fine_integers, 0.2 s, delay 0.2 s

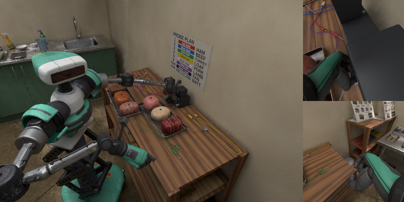R 537 -214 240, 18 56 -81, 94 -35 -3, 11, tips 18 28 106, 18 66 107, 6 44 74, -10 40 66, -21 39 60. L 603 512 21, 50 -7 -86, 61 -67 41, 0, tips 16 -37 106, 18 -57 108, 7 -45 62, -10 -44 56, -22 -42 51. Base. Camera 673 -717 905, -18 80 -57, 98 21 0
53694,-21355,23983,-22034,-15156,-6930,1139,1791,2824,10616,1769,6575,10740,632,4352,7434,-972,4050,6583,-2115,3930,5990,60296,51164,2114,25679,11037,6534,0,1580,-3657,10589,1837,-5694,10838,668,-4547,6232,-993,-4370,5585,-2188,-4203,5073,0,0,0

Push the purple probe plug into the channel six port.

53853,-21906,23777,-22240,-14919,-6934,1145,1785,2817,10617,1762,6586,10745,631,4354,7445,-984,4075,6588,-2070,3933,5990,60182,51180,2537,25674,10993,6528,0,1648,-3951,10451,1887,-5342,10743,668,-4545,6180,-1022,-4365,5506,-2167,-4226,5043,0,0,0
